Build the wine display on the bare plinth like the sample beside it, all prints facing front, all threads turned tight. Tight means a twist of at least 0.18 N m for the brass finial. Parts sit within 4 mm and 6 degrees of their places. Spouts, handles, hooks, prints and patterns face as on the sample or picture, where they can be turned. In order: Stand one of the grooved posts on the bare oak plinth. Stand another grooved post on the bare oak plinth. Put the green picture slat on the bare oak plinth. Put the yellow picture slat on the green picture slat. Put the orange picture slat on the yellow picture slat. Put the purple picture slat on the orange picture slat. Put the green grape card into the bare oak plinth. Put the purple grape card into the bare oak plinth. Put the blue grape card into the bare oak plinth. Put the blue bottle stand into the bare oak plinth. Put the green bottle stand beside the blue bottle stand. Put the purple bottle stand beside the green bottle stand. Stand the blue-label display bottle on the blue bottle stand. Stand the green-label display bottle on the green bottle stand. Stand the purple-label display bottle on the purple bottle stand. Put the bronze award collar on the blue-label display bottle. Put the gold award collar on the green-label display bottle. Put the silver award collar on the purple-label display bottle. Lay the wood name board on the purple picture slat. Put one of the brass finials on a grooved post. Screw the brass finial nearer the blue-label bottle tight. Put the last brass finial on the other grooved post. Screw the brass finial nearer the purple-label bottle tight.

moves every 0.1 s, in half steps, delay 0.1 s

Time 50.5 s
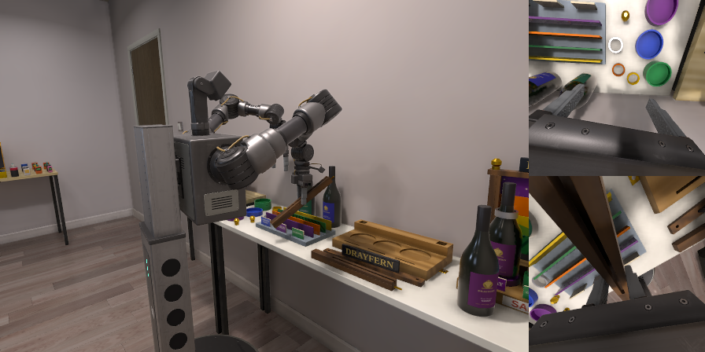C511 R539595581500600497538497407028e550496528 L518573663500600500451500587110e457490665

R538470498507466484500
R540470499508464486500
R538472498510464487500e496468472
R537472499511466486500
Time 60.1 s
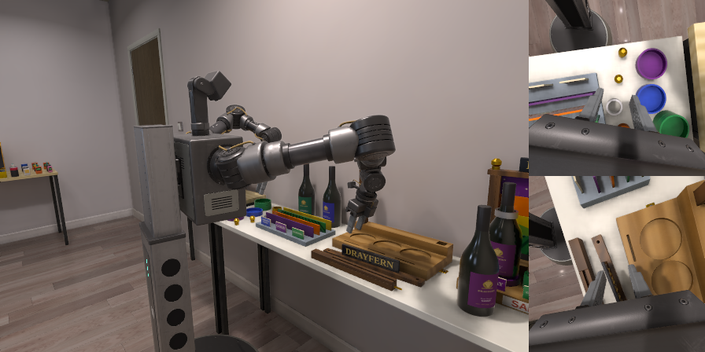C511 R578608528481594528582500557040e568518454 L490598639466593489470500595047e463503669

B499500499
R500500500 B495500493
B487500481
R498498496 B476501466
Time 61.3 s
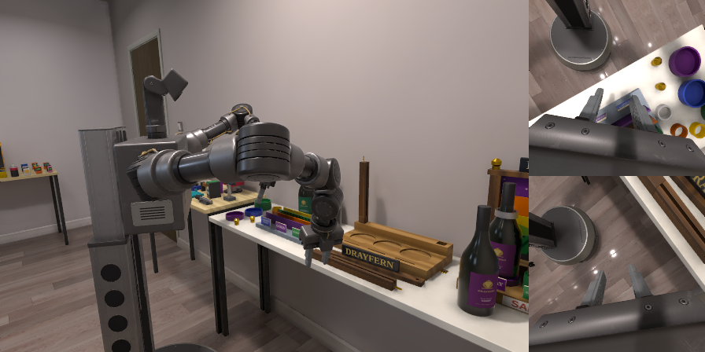C511 R525608456493594534598500520040e487518393 L488598594465593503510500599047e475503632

B452504435
R502500504 B458503444
B465503455
R503500503 L501502501 B475502469
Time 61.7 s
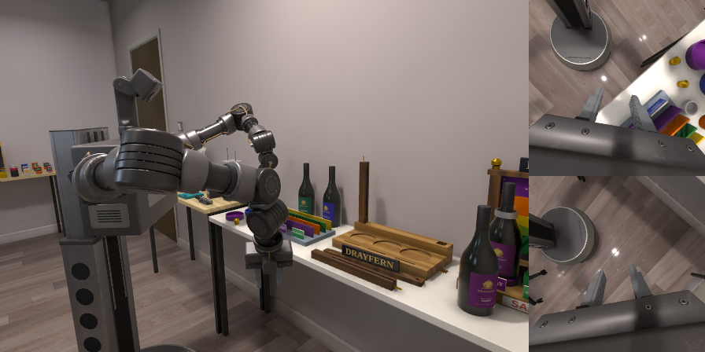C511 R493608434500594535600500502040e445518378 L482598575466594510527500596047e476503616

L502502504 B485501483
R506502505499498501500 B496501494
R506502505 B506501496
B515501490
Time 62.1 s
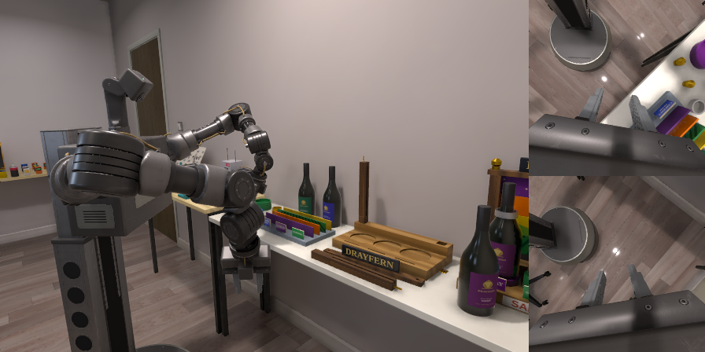C511 R489607432500594534600500500040e439518377 L480598573466594510530500595047e476503613

L503502500501500501500 B525501483
B534500476
R501502496 L503502497 B543500470
L506502497 B550499466
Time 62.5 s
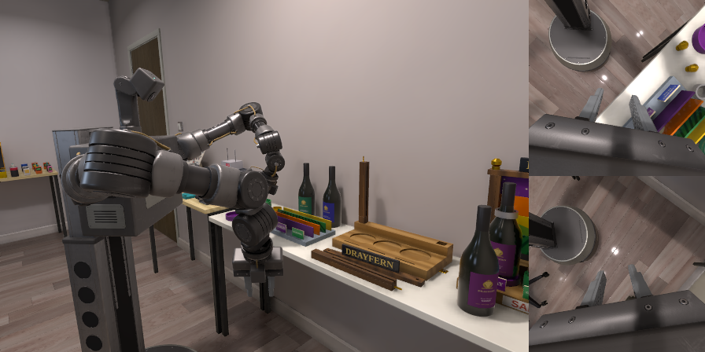C511 R497608424502594534600500495040e445518372 L496598566466593513535500594047e494503606

B557499463
B561498460
B566498458
B570497456
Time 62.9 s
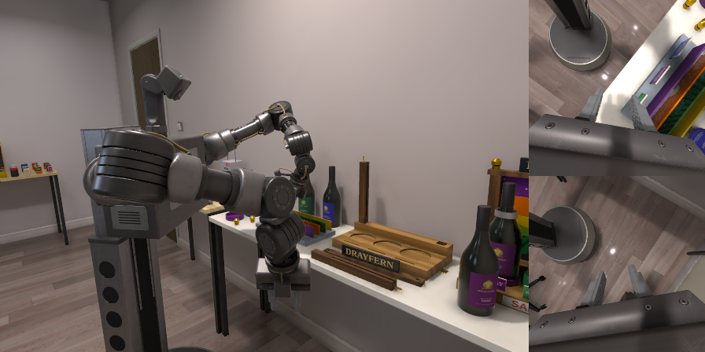C511 R512608407505594534599500485040e455518361 L527598549468593516544500590047e528503589

B571497457
B572496456
B570497458
B568497461
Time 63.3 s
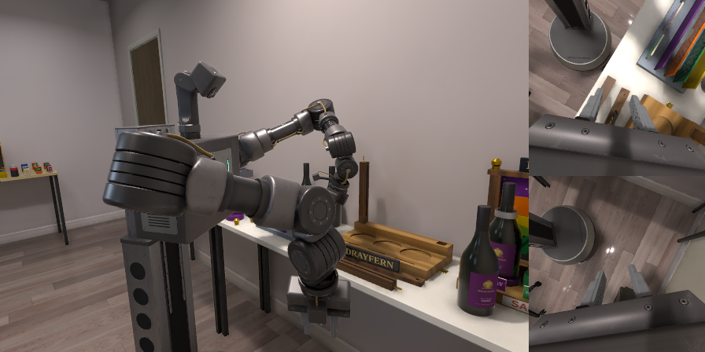C511 R528608386509594533596500472040e465518347 L560598524470593520555500583047e566503564

B564497464
B559497465
B553497470
B546498476
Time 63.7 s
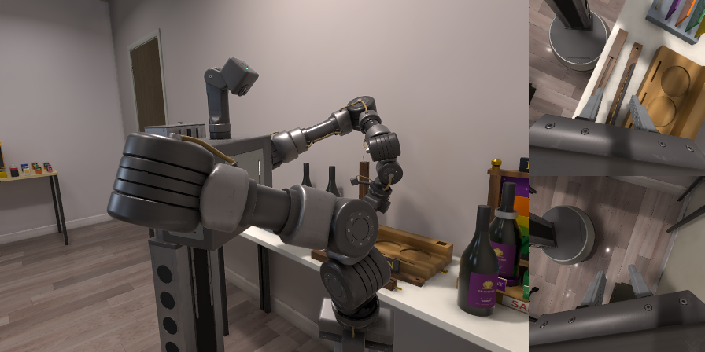C511 R539608366512594532593500463040e472518335 L585598501472593523564500577047e595503539

B538498481
B529498485
R500498503 B519499491
L496498504 B510499497
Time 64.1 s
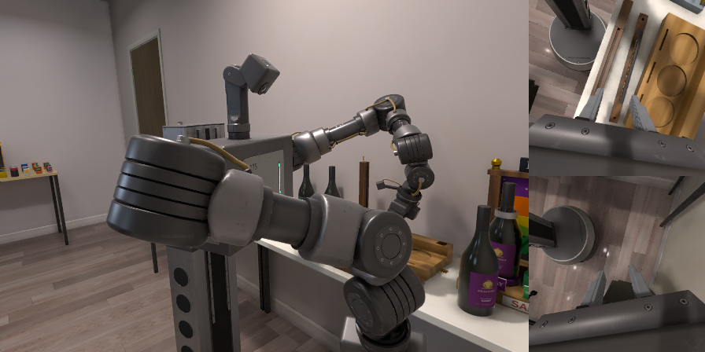C511 R545608356514594531591500458040e476518328 L597598488473593525567500574047e609503526

hold
hold
hold
hold
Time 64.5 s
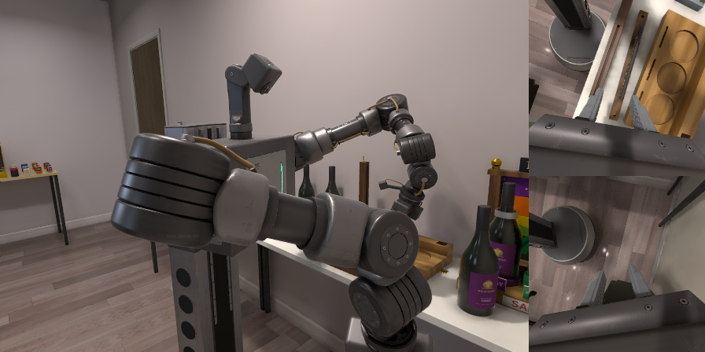C511 R545608356514594531591500458040e477518328 L597598488473593524567500574047e609503526

hold
hold
hold
L496502502 B500500500
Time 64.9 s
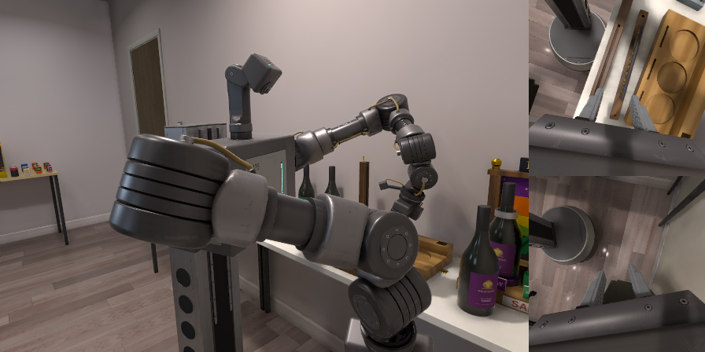C511 R544608356514594531591500458040e477518327 L597598488473593524567500574047e609503526

L482512508504502504500
L462526514509506508500
L437542523512510514500
L419556531515512517500
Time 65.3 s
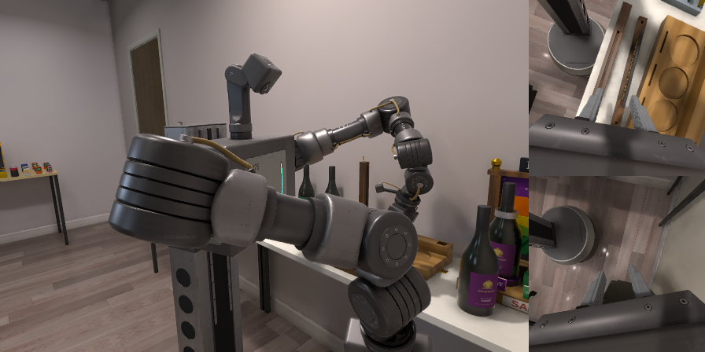C511 R544608356514594531591500458040e477518327 L590603491470590530570500571047e611507523

L412560535517514516500e513554457
L417560532517512516500e508558447
L445556520512508511500
L472550509506504505500
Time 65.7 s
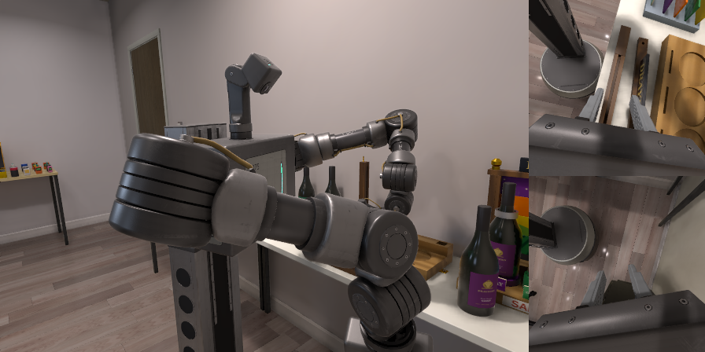C511 R544608356514594531591500458040e477518327 L574615497464583543576500565047e613519514

L492530503
L497510503
hold
hold
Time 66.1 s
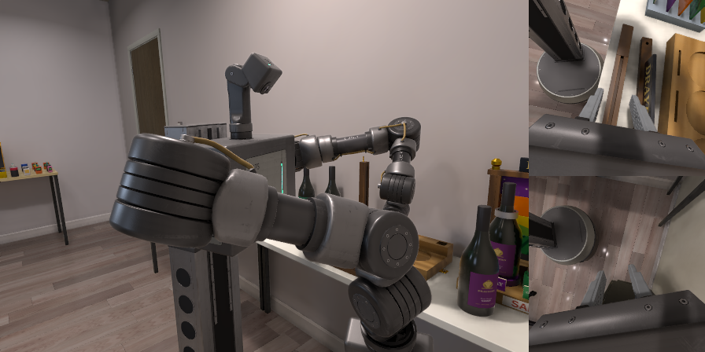C511 R544608356514594531591500458040e477518327 L573619498463582544576500565047e613523513

hold
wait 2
L500510500
L501520499
L501532499500500503500
